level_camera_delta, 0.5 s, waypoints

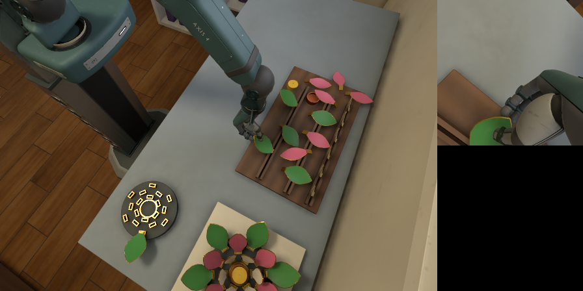R 91 641 295, 51 80 -32, -68 60 43, 18, tips 15 31 124, 21 63 125, 4 63 125. Base. Camera 710, -4 92 39, 100 4 0

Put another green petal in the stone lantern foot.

R508506495500500500499t500502500i500498500m501498500 B500500500
